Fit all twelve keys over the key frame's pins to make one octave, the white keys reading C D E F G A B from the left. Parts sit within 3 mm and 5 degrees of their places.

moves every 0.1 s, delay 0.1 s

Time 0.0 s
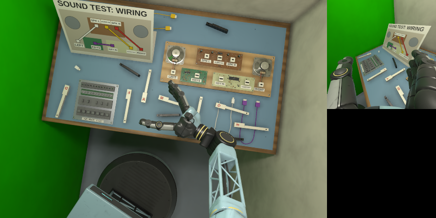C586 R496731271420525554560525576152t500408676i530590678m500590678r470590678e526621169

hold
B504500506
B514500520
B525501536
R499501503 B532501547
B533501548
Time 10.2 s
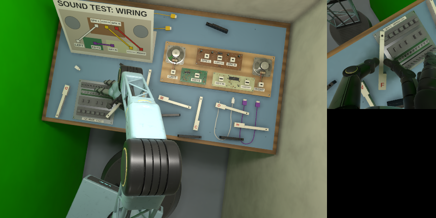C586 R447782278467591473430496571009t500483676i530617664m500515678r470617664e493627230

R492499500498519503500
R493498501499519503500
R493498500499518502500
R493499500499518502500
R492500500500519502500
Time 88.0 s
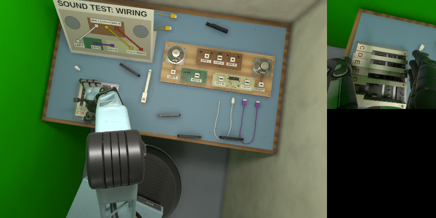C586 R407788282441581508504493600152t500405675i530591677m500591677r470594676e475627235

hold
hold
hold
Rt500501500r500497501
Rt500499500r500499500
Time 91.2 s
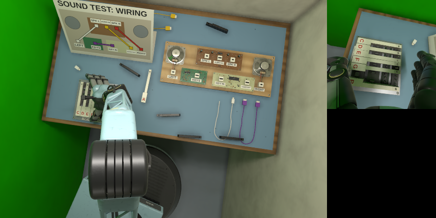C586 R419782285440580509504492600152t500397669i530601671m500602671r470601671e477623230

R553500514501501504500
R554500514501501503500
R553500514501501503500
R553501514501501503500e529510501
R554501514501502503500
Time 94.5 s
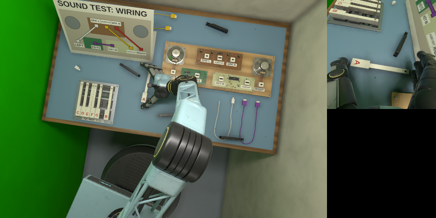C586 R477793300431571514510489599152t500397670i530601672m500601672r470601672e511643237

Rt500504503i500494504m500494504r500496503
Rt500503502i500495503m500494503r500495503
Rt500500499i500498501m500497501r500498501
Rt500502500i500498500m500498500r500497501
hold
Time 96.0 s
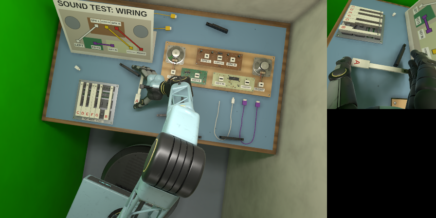C586 R467781297431571514509489599152t500404674i530588679m500589679r470594677e504632230

R449499479500498500500e484490497
R449500479500498500500r500496501e484492498
R452499480500498500500t500502501e485493499
R457499482r500497501e487494500
R465500486500499500500e490497500
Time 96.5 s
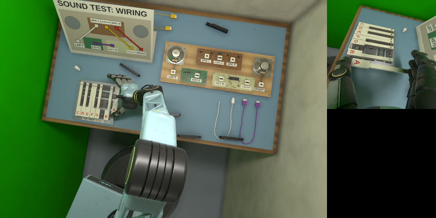C586 R440780286431571512505489599152t500404674i530589678m500589678r470593677e495626228

R474500490e493498501
R482500492500499500500t500502501e495499501
R488501495
R492503496
R494505497
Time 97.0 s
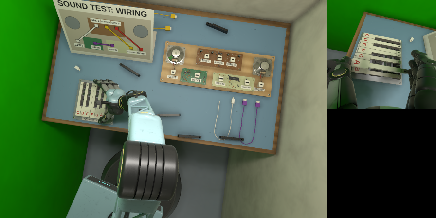C586 R427781280431571511504489599152t500404674i530589678m500590678r470594677e491625229

R496505498
hold
hold
hold
R500500501500500501500
R500501501499500503500
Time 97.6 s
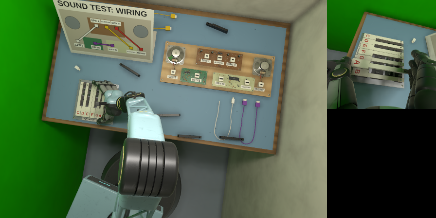C586 R425782279431571511504489599152t500404674i530589678m500590678r470594677e492627230

R501501500499500504500
R502501500500500504500
R501501500
R500503500
R500504500
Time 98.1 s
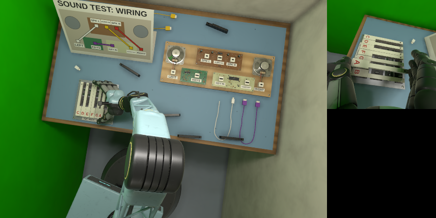C586 R425783280427568510504490599152t500404674i530589678m500590678r470594677e495629232

R500504500
R500504500
R500505500
R500506500
R501506500
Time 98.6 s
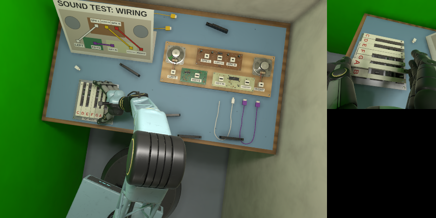C586 R425785280427567510504490599152t500404674i530589678m500590678r470594677e496631234

R500506500
R499505500
R499505500
R499505500
hold
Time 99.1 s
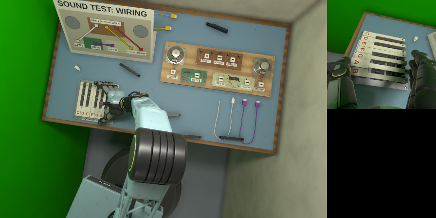C586 R425788280427568510504490599152t500403674i530589678m500590678r470595676e496633235

hold
hold
R500503499505499499500t500504502r500494503
R499504497509498499500e516505497
R499504498e515506499
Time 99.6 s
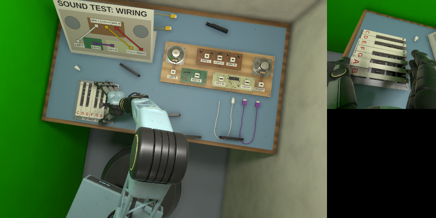C586 R425789279428568512504486599152t500402673i530589678m500590678r470597675e497634235

R499503499503499500500
hold
R499502500501500500500
R499503500
hold
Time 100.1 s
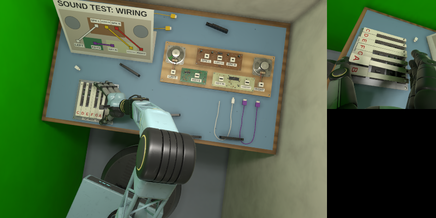C586 R425790279428568514503482598152t500404674i530589678m500590678r470597675e501635235

Rt500502501
hold
R499502499502499500500
R500503498506497500500
R502505497510496499500
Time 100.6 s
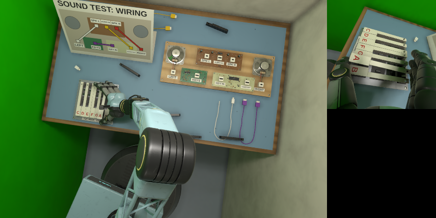C586 R425790279428568514502481598152t500403674i530589678m500590678r470597675e501635235

R502505498508497499500t500505502i500502499m500501500r500493503
R501505500505498500500t500507504r500491504
Rt500508504m500501500r500489505
Rt500509505i500501500r500487506
Rt500509505r500486506
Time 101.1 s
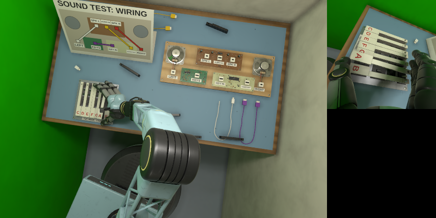C586 R426790278428568516500477597152t500402673i530591678m500591678r470600674e503636235

R500500501500500500500t500510505r500484507
Rt500509504r500482507
Rt500511505r500481508
Rr500479508
Rt500509504r500478508
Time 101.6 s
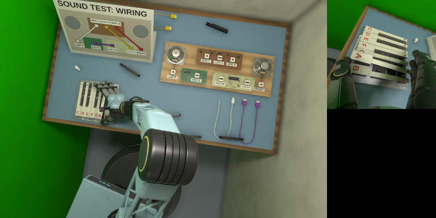C586 R426790278428568516501478598152t500404674i530591678m500591678r470598674e502635234

R500500500500500500500r500477508
Rt500510505r500476509
Rt500511505r500475509
Rr500474509
Rt500510504i500503498m500503498r500476508
R499502499502499500500t500506502i500506496m500506496r500480506
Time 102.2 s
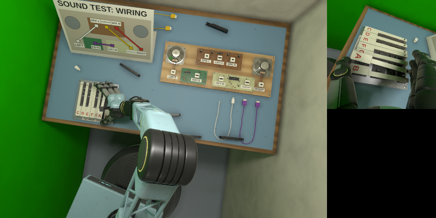C586 R426790278429568515501479598152t500404674i530591678m500591678r470597675e502635234

Rt500501499i500509494m500509494r500484504
R499502498502499501500t500498498i500508495m500508495r500486503
Rt500497498r500488503
R500501498502499500500t500496498r500490503
Rt500496498r500491504
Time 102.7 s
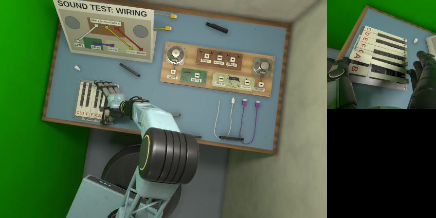C586 R426790279428568516501478598152t500402672i530601672m500600672r470595674e502636235

R500499497t500496498r500493503
Rr500494503
Rt500497498r500495502
R499498498500500500500t500498499r500496502
R499497499498501499500r500497502
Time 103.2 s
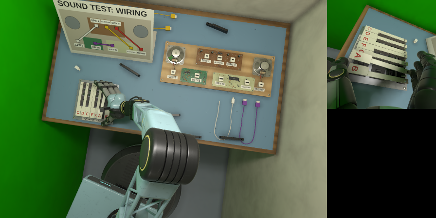C586 R426790278428568516500477597152t500397670i530601671m500601671r470596674e503636235

R498496500497503498500r500498502
R497495501495504497500r500498501
R496494501493504496500r500499500
R496495502494504496500
R497496502495503497500r500501500
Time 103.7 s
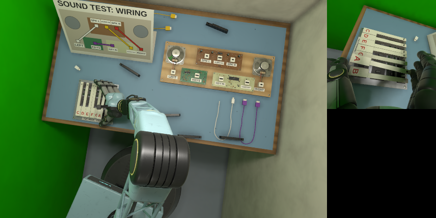C586 R425788279432572514504485599152t500396669i530601671m500601671r470597674e496631233

R499497501496502498500r500501500
R499498500498501499500r500503499
Rr500503498
hold
Rr500502499
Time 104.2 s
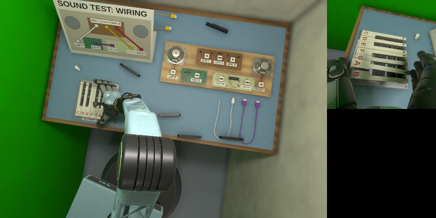C586 R424787279434575512507490599152t500396669i530601671m500601671r470600673e491628232

hold
Rt500503502i500499501r500499501
Rt500506504i500496503m500496503r500495503
Rt500506504i500492505m500493505r500494504
Rt500506504i500495503m500490506r500495503
Rt500506504i500495503m500495503r500495503
